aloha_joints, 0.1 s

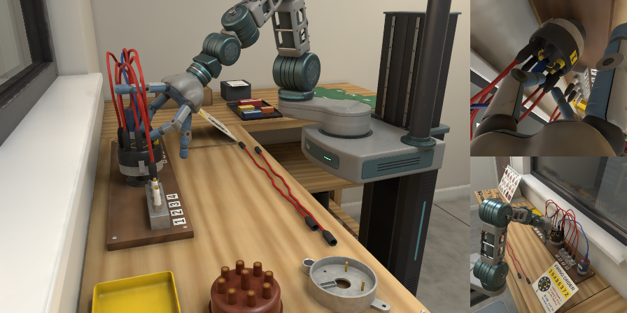R joints 55 -85 11 120 11 0 -88, 638 67 1013, 75 21 -63, -34 93 -10, 22, tips 0 -21 158, 124 0 139, 0 21 157, -125 0 137. Torso joints 573. Base. Camera 755 963 1283, -32 -88 -36, -94 34 -2
[0.955, -1.479, 0.185, 2.093, 0.196, -0.005, -1.538, 0.14, 0.000, -0.021, 0.158, 0.124, 0.000, 0.139, 0.000, 0.021, 0.157, -0.125, 0.000, 0.137, 0.573, 0.000, 0.000, 0.000]

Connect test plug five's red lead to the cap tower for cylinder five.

[0.956, -1.479, 0.178, 2.092, 0.196, 0.002, -1.540, 0.13, 0.000, -0.020, 0.158, 0.124, 0.000, 0.138, 0.000, 0.021, 0.158, -0.124, 0.000, 0.137, 0.573, 0.000, 0.000, 0.000]
